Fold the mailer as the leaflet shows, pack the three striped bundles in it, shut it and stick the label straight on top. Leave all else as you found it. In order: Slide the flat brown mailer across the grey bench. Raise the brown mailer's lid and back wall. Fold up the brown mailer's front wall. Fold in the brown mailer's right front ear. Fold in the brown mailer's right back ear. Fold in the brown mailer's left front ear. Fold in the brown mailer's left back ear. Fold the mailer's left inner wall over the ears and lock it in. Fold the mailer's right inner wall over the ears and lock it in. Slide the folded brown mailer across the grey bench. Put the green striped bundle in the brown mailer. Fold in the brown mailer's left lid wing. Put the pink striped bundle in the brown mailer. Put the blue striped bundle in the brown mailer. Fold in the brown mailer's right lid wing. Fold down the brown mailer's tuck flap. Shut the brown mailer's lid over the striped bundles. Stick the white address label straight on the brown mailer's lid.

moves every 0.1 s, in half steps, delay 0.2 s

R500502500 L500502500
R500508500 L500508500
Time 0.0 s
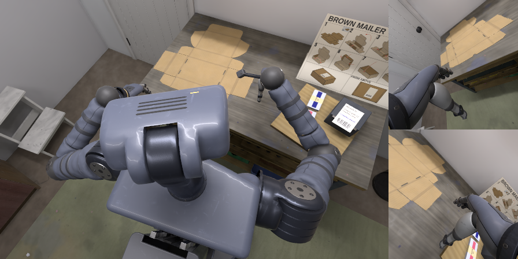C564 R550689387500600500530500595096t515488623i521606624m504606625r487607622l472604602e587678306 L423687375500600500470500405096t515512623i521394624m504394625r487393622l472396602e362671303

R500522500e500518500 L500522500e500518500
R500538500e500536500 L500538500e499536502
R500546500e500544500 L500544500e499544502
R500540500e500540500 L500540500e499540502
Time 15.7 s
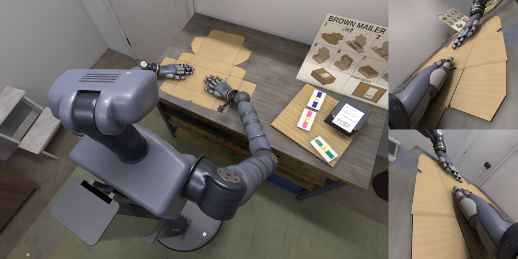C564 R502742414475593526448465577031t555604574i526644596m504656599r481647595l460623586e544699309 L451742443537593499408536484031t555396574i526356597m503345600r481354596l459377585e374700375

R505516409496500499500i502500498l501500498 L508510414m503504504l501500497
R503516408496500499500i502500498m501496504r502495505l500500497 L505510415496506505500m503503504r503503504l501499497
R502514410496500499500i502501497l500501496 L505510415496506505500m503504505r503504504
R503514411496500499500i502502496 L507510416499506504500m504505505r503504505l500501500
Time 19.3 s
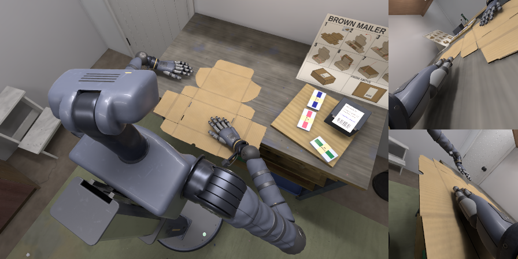C564 R505742353475593529453463580030t555604574i526643597m504654602r483645597l460623585e554695246 L449738446540591493410541515030t555396574i527357597m505347602r482355598l460378585e380694385

Rr500492508e424544492
Re421544497
Re427536501
hold
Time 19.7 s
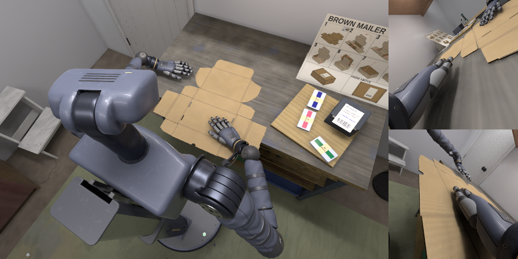C564 R505742353475593529453463580029t555604574i526643597m504654602r483645597l460623585e539704243 L449738446540591493410541515030t555396574i527357597m505347602r482355598l460378585e380694385

hold
hold
R495518476496504495500m502491509r500492508 L503506500
R491520461500508493500e470490453 L502510501
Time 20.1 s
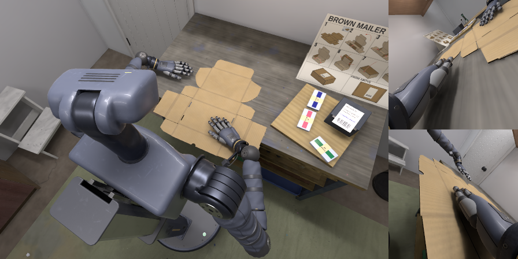C564 R505742353475593529453463580030t555604574i526643597m504654601r482645597l460623585e530709243 L449738446540591493410541515030t555396574i527357597m505347602r482355598l460378585e380694385

R497526470508506489500 L500508500
R501532491516502485500r501492509 L500508497
R506534502520498483500i501499501 L501510498
R506534505520498483500m503490510 L502512501
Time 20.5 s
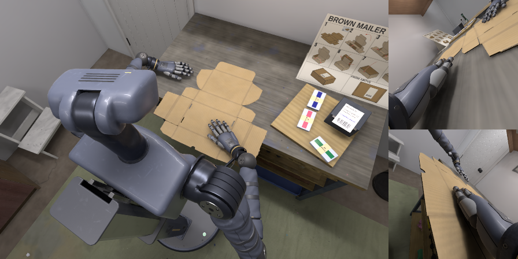C564 R505744350482591537455458579030t555604574i526644596m503654601r481645597l460623585e525707236 L449740446540591493410541516030t555396574i527357597m505347602r482355598l460378585e381695385

R507534508520498483500m504490510r502492508 L502510501
R507534508521498481500i501499501 L505510496
R509534509521498481500e504500501 L531508481500504500500
R510532507517500483500e489506502 L560504465500508500500
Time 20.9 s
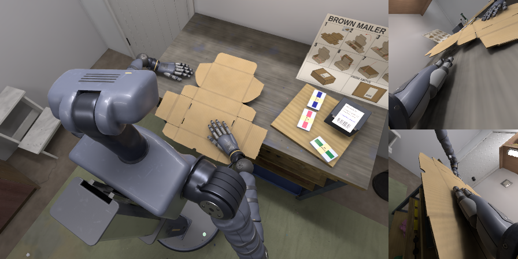C564 R507747353492583555449449569030t555604574i526644596m504654601r482645598l460623585e526705233 L450741446540591493410541515030t555396574i527357597m505347602r482355598l460378585e382695385

R508528503508500489500i501499502m504490510e489506502 L575502456500508500500
Rr502492508e500500503 L575502456500508500500
L575502456500510500500
Ri501500500 L573502457500510500500
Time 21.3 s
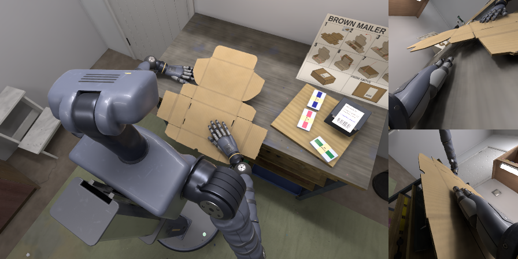C564 R508749355498574567445443562030t555604574i527644597m504654601r482645597l460623585e524706233 L462742438540591491411541520030t555396574i527357597m505347602r482355598l460378585e385698383

Rm504490510 L575504456500508500500
R502518497491500499500 L570502459500508500500
R498512489479500505500e532490501 L546500474499502502500
R495504484467500511500i501500499 L522500494500496503500
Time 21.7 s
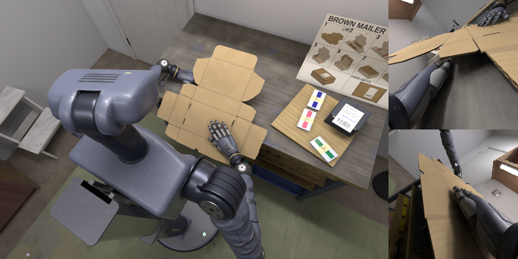C564 R508749355498574567445443562030t555604574i527644597m504654602r482645597l460623585e524706233 L478742428539591489412540526030t555396574i527357597m505347602r482355598l460378585e392701382

R494500481462498514500i500499500 L512502507502494501500
R493498480461498516500i499500500m504490510r502492508 L512502514500496500500
R493496480459500515500 L513502519
R495496484459500515500m503491509 L513502519500498500500
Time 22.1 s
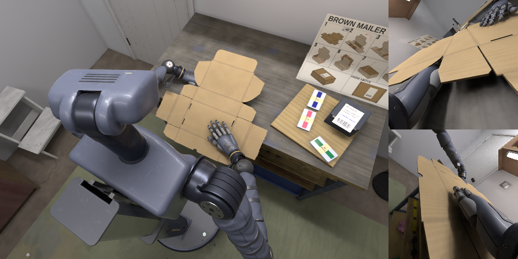C564 R506746352489584552450450571029t555604574i528643597m505653603r483645597l460623585e529704233 L484741427538592490411539525030t555396574i527357597m505347602r482355598l460378585e395702381

R500498493465500514500l500500499 L513502519
R506502505470498510500m502492508 L512502521500498500500
R517508525478498506500m501493507r499492508l499499500 L513502522500498500500
R526514542m499494506l498500500 L513504522
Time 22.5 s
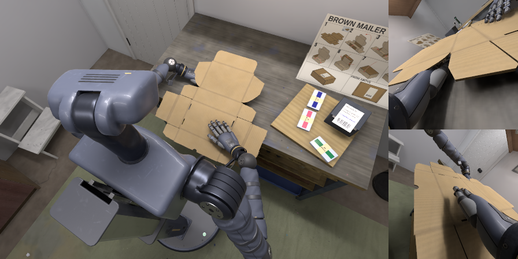C564 R505742349479592534456460580028t555604574i527644597m507651605r485645598l461623584e529706236 L486741431538592490411539524030t555396574i527357597m505347602r482355598l460378585e399700383

R531518552r495493508l497501500 L515504523500498500500
R532518551m494495505r493493508 L512506524
R522518534m493495505r492494507l498499502 L508504516
Rm492495505r490494507l500498502
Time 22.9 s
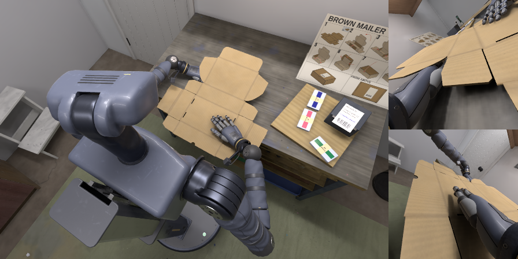C564 R509741357476592532455460580029t555604574i527644597m512652603r491644598l460624584e533708244 L489741435538592490411539522030t555396574i527357597m505347602r482355598l460378585e404698386

Rm491495506r489494507l501499501
R506518502m490495506r489494506
R508520503m492495506r489492508 L503498500
R508528503m492495505r488492508 L502476501
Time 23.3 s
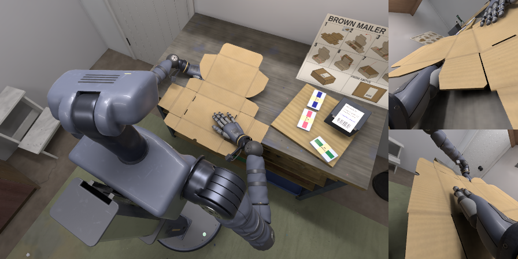C564 R510741360476592532454461580029t555604574i527644597m510653602r489645598l459623584e534709248 L489741437538592490411540522030t555396574i527357597m505347602r482355598l460378585e406697387

R508536503m491494505r488493506l502499501 L502450501
R506534502m491494506r487493506 L498440496502504501500
Rm490493507r487492507l502498502 L492442487500510500500
Rm490492508r486491509 L491450476500516500500
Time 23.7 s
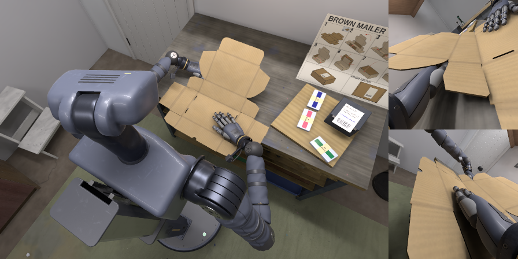C564 R511743360476592533454460579031t555604574i526644596m507655600r486646596l459624584e534709248 L490734436538592491411539523030t555396575i527357597m505347602r482355598l460378585e404696388

Ri501499501r486491509 L485462467500522500500
R504524501m491491509r487490509l503498502 L484476458497526500500
Ri502498502r487490509l503498503 L481488454497526500500e479496502
L480500453500524500500t502500499
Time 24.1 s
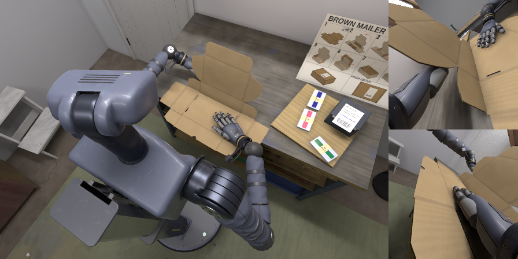C564 R510743360476592533454460579031t555604574i525645595m504655600r483646596l459623584e533709248 L487723430536592486415539535029t553396575i527357597m505347602r482355598l460378585e400695389

Ri503497503m493491510r487489509l503498503 L478512452500524500500
Rm493490510 L480524453500522500500t504501499
Rm493490510r488489509l504498503 L484532458499518502500t506501499
Ri503497503r488489509 L485536467499512502500
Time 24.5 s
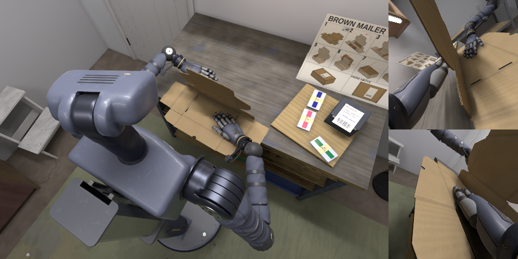C564 R510743360476591533454460579030t555604574i525644596m504655601r482646596l459623585e533709248 L482723419533592480422539549028t551395574i527357597m505347602r482355598l460378585e396695388

Ri504497503m494490510r488489510 L487536473t506502500
Ri504497504r488488510l503499502 L492526487t506502500
Ri504498503 Lt506503501
Rm494490510r488489509l503499501
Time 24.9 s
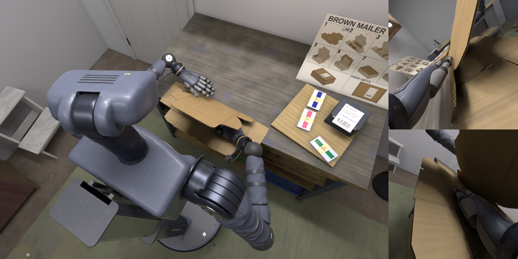C564 R510743360476591533454459579030t555604574i526643596m504654601r482645597l460623586e533709248 L478729411531592477426539554028t554395573i527357597m505347602r482355598l460378585e392698385

Rr488489510l502500500
Rl502499501 Lt507504502
Rr488489510 L501504508501498498500
Rm495489510l501499501 L498494540503486500500t508504502
L490486575502474501500t507504502
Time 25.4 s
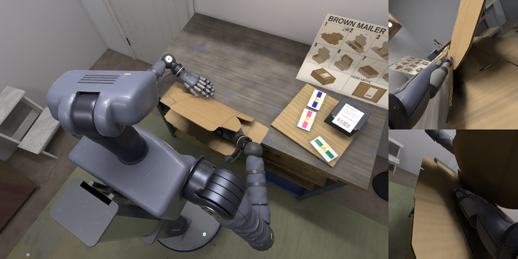C564 R510743360476591533454459579030t555604574i526644597m504654601r482645597l461623585e533709248 L478729411531592476425539554028t554395573i527357597m505347602r482355598l460378585e392699384

Ri504498502 L479494589500466500500
Rl500499501 L468510588501466498500t503502501
Rm495489511r488489509 L453520585502468501500
R507522500l500499501 L441526581502472501500t501501501
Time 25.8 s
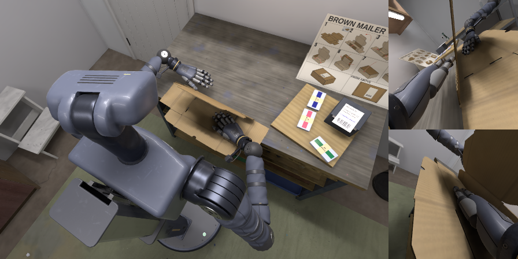C564 R510743360476591533454459579030t555604574i526644597m504654601r482645597l461623585e533709248 L476727421534592481419539544032t560398575i527357597m505347602r482355598l460378585e391696386

R509504501i503498502e499504512 L428528568502478501500t499501503
R509480501e503502512 L416526557502482501500t498501503
R509462501i499500500m498491509r491491507l499501499e511500513 L413512548502488501500t496500503
R504454495490502500500i497501498m499493506r492493505 L411496537502494504500t496498500
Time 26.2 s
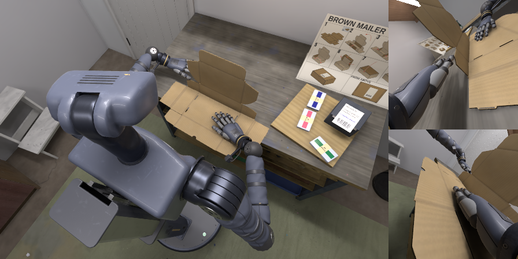C564 R510742360476592532454461580028t555604574i529642598m502652603r480643599l461622586e533709248 L463730440538592490411539523031t561398573i527357597m505347602r482355598l460378585e385695387

R484466471500492500500m503504497r502504497 L413480518504502508500t497498499
R469486448506482499500i498501499m504508493r507509493 L414466502505510511500
R459502438509476501500m504508492r508509492 L433452483505520516500t501500500
R457508437510474503500m502505495r508505495e502474450 L454446469506526519500
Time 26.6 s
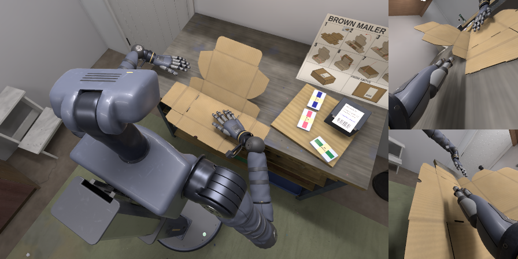C564 R510734357477593528452464580024t555604574i527642597m500644611r471635606l460623585e536708248 L444729448536593493409537519030t557397575i527357597m505347602r482355598l460378585e376691387

R459512438510474503500m501503496 L470444460506526522500
R463510443509476501500r503501499 L478448459505524521500t499500500
R476508465504486501500m500502497 L489470475503516512500t498499500
R491504489m500503497 L496492492
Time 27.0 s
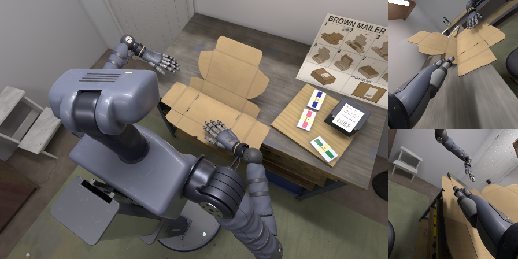C564 R501734344470591530439458567029t555604574i527643597m504653602r481644598l460623585e537702237 L431718442522597493409523536031t558397574i527357597m505347602r482355598l460378585e367684388

R498502499500498500500 Lt498499500
Lt500500499
Rm500501498 Lt501500500
Rm500500499 Lt499500500
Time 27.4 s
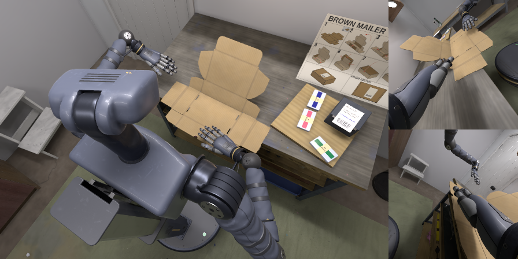C564 R497735339468590530435456562029t555604574i527643597m504654602r482645597l460623585e537700233 L429713439516598493411517542030t556396574i527357597m505347602r482355598l460378585e365682388

Rm500499501 Lt499500500
Rm500499501 Lt502502501i499502502
Lt519519511i498509510m500506506r500502502l500500501
Lt522547530i496521519m500517515r502509509l502503505
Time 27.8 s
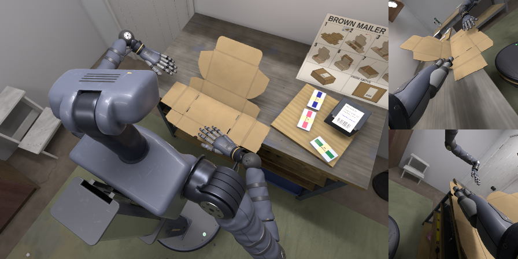C564 R497735339468590530434456562030t555604574i527643597m504654601r482645597l460623585e538700234 L429713439516598493411517542030t555396574i527357597m505347602r482355598l460378585e365682388

Lt500574543i496529522m499532519r503522517l506509510
Lt456589539i496527517m499534514r504526517l508511512
Lt445570521m500527508r503525513l508511510
Lt456540503i499508503m500515503r502515507l506508506
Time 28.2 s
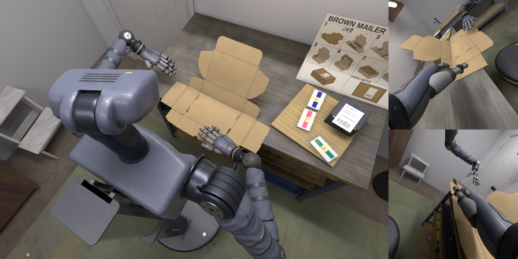C564 R497735339468590530434456562029t555604574i527643597m504653602r482645597l460623585e538700234 L429713439516598493411518542054t577440603i523377615m504366617r484366608l463381590e365682388

Lt480518497r501509503l503504503
Lt490507498l502503502
hold
B492500500
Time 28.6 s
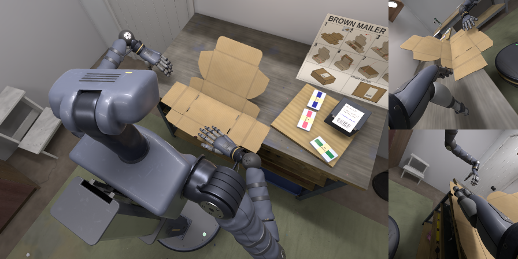C564 R497735339468590530434456562029t555604574i527643597m504653602r482645597l460623585e538700234 L429713439516598493411518542096t519510624i521394624m504393625r487391621l471393600e365682388

Ll500501501 B477500500
Ll500501501 B462500499
B454500499
B454500500
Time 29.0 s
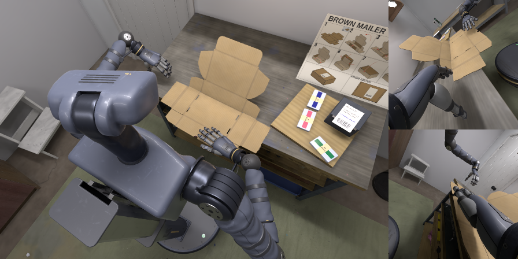C564 R496735336468590529435457562029t555604574i527643597m504653602r482645597l460623585e535700230 L428714436516598492411517542096t515512623i521394624m504394625r488393621l472394601e363682385

R502504501 B462500500
B477500500
hold
L504506505499500502500
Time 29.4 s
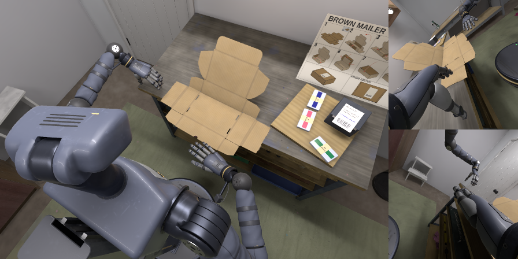C564 R486734318469590530434456561029t555604574i527643597m504653602r482645597l460623585e526700213 L418713418516598493411518542096t515512623i521394624m504394625r488393621l472395602e354682368

L504506505
hold
hold
hold
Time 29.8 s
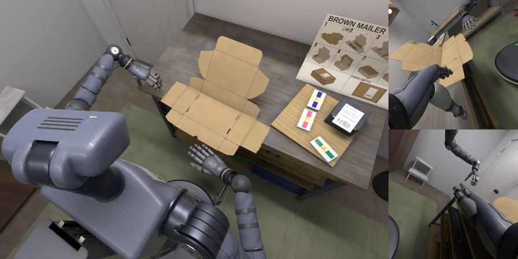C564 R485735318468590530435456562029t555604574i527643597m504653602r482645597l460623585e525700212 L418714418515599492411517542096t515512623i521394624m504394625r488393621l472395602e353682367

hold
hold
hold
hold
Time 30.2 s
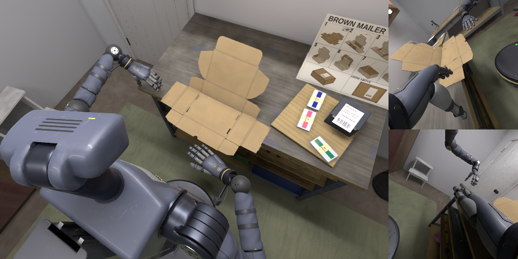C564 R485735317468590530435456562029t555604574i527643597m504653602r482645597l460623585e525700212 L417713417515599493411517542096t515512623i521394624m504394625r488393621l472395602e353682367

hold
hold
hold
hold
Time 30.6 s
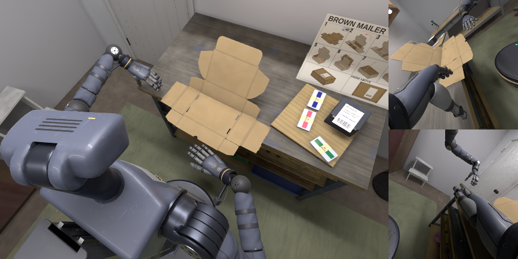C564 R485735317468590530434456562029t555604574i527643597m504653602r482645597l460623585e525700212 L417713417516599493411517542096t515512623i521394624m504394625r488393621l472395602e353682367

hold
R482512504500502500500 L539504487500502503500
R464522508500504500500 L580508472501504506500
R460528510500504500500 L595508465501506506500
R460528510500504500500 L595508465501506506500
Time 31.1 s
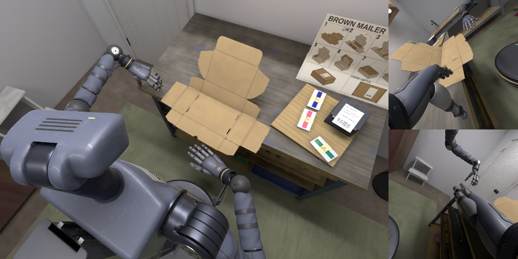C564 R483736318469590530435456562029t555604574i527643597m504653602r482645597l460623585e524701212 L420714416515599493411516543096t515512623i521394624m504394625r488393621l472395602e355682367

R462530512 L594508467501504506500
R466532512500502500500 L592508466500504507500
R475538517 L592508466498504506500
R485542521502502501500 L594506467499504504500
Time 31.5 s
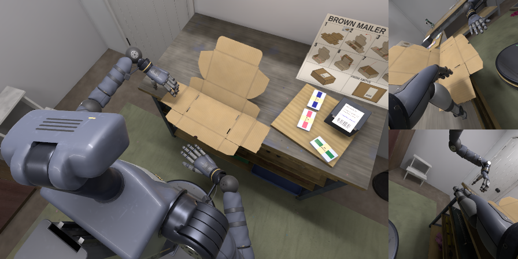C564 R476741320469590531436456564029t555604574i527643597m504653602r482645597l460623585e517705214 L439715410510599493412512546096t515512623i521394624m504394625r488393621l472395602e366686370

R495538524 L594508467501506506500
R500532527 L592508466501506506500
R508520530e492516529 L592508466501504506500
R509508531 L591510467501504506500
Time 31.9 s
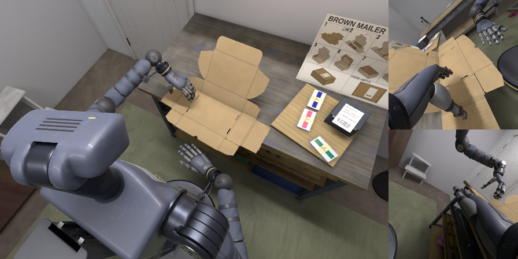C564 R471749325469590532438456564029t555604574i527643597m504653602r482645597l460623585e513709218 L461716401504600492414508550096t515512623i521394624m504394625r488393621l472395602e381688372

R512502531 L580520472
R513500529 L567532477500502503500
R513496527 L546540484
R509490521 L531542491
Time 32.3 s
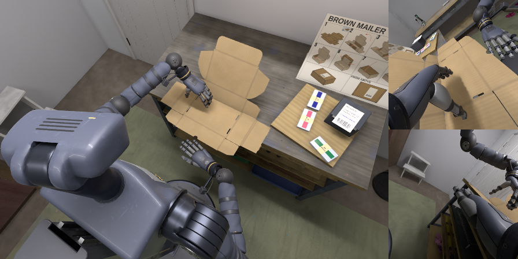C564 R473752331469590532438456564029t555604574i527643597m504653602r482645597l460623585e512712225 L480719395500600492415504552096t515512623i521394624m504394625r488393621l472395602e397688373

R503486512 L516538495
R501480506 L504532498
R502466501 L498524499
R504452505 Lt500498501m499498501
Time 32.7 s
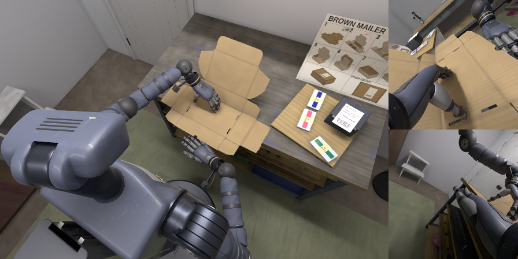C564 R475750336469590532437456564029t555604574i527643597m504653602r482645597l460623585e513713229 L488726392499600492415503553096t515513623i521394624m504395625r488393621l472395602e404689371

R511448513 Lt500497501
R515448521
R520454530 Lt500495501m499496501
R524460535l499502498e511504535 Lt500495502
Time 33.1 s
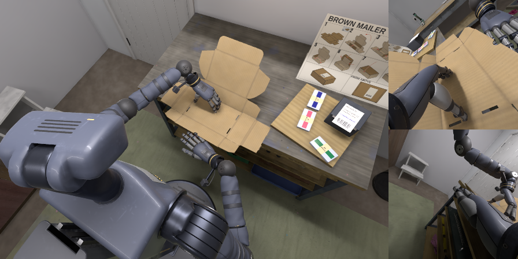C564 R475741336469590531438456565029t555604574i527643597m504653602r482645597l461622587e516713230 L489726392501600493415504553096t515515622i521394624m504396625r488393621l472395602e404690370

R526474539l499502497 Lt500494502m499496501
R528488543l498502497
R531494545l497503495 Lt500494502m499496501
R533500544l495504494
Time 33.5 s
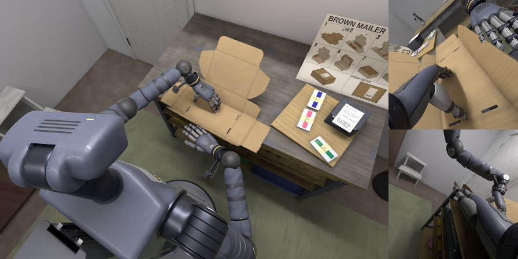C564 R479732343469590531437456564029t555604574i527643597m504653602r482645597l463621589e518713237 L488726392501600493415504553096t515514622i521394624m504395625r488393621l472395602e404690370

R533512546l494505493
R531522545l494505493 Lm499496500
R523520529l493504493
Rl493504493 Lt500494502m498495500
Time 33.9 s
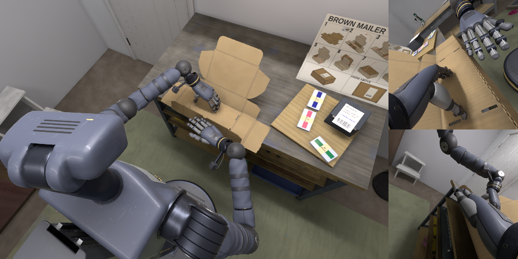C564 R485732352469590532437456564029t555604574i527643597m504653602r482645597l464620589e521713246 L488726392501600493415505553096t515513623i521394624m504394626r488393621l472395602e404690370

Rl492504493
Rl492504492
R505506506l492504491
Rl491504491
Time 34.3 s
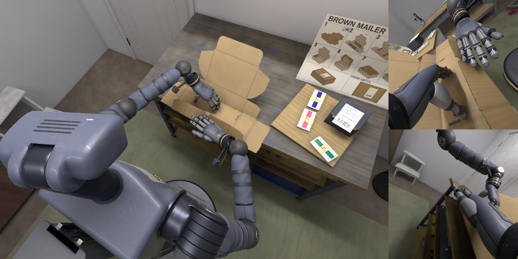C564 R487733355470590532437456563029t555604574i527643597m504653602r482645597l463622587e522713249 L488727392501600493415504553096t515513623i521394624m504393626r488393621l472395602e404690370

Rl491504490
Rl492505489 Lm500499500
Rl493504490
Rl495503491
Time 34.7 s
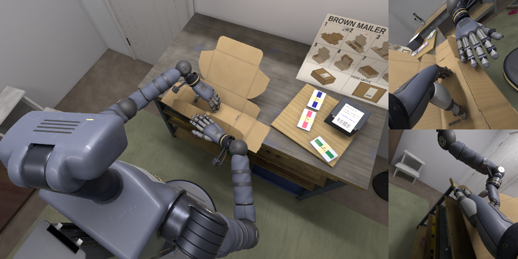C564 R487734355470590532437456563029t555604574i527643597m504653602r482645597l459624584e522713249 L488727392501600493415504553096t515513623i521394624m503392626r488393621l472395602e404690370

Rl496503492
R502504497l496502493 Lm499500500
R495494469l497501496
R489486440l498500499e496496438
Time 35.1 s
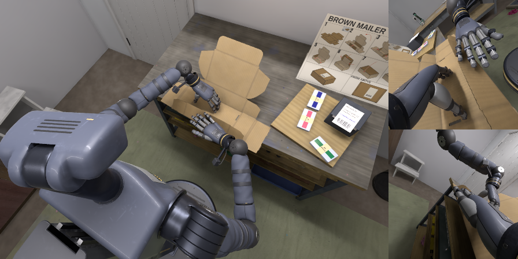C564 R487733355470590532437456564029t555604574i527643597m504653602r482645597l457627578e522713249 L488727392500600493415504553096t515513623i521394624m504392625r488393621l472395602e404690370

R492496420l499499501e496490418 Lt500493502m500501501
R498508412l500498503e500482408
R520506408l500497505e512468402
R537500406l501497506e520452398 Lm500502501
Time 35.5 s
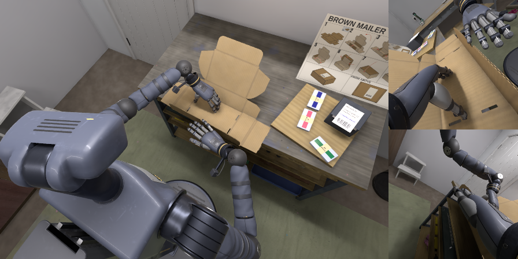C564 R485731341470590532437456564029t555604574i527643597m504653602r482645597l456629572e522712238 L488727392500600493415504553096t515513623i521394624m504392625r488393621l472395602e404690370

R544496406l503498506e523442401 Lt499493502
R541494414l503498505e518440411 Lt499492502m499502501
R525498449l502499503
R509502484l502497504
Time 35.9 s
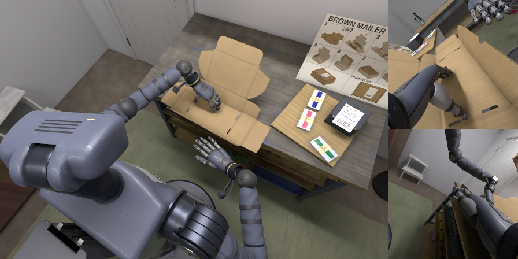C564 R493729321470590532437456564029t555604574i527643597m504653602r482645597l458626580e525702216 L488727392500600493415504552096t515513623i521394624m504393625r488393621l472395602e404690371

hold
Lt500491503m500503502
hold
hold
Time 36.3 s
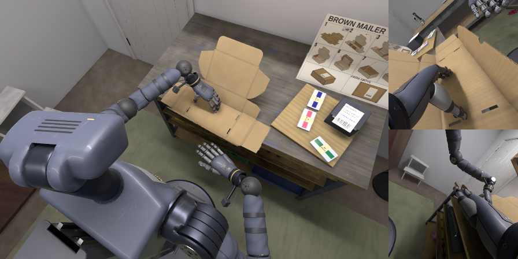C564 R494729316469590532438456564029t555604574i527643597m504653602r482645597l460623585e526697209 L488727392500600493415504553096t515513622i521394624m504392625r488393621l472395602e404690371

R503506502 Lt499491502
R505508504
Lt499490502m500504501
Lt499490503
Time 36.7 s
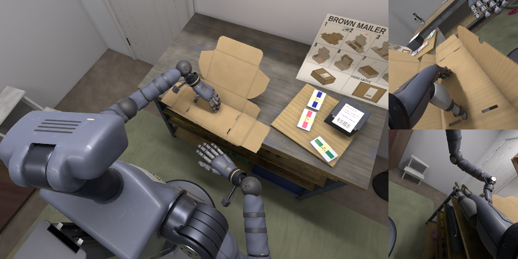C564 R495729316470590532437456564029t555604574i527643597m504653602r482645597l460623585e526698209 L488727392501600493415504553096t515513623i521394624m504393625r488393621l472395602e404690370

hold
hold
hold
Rt508495503i499497504m500499502 Lt499490502
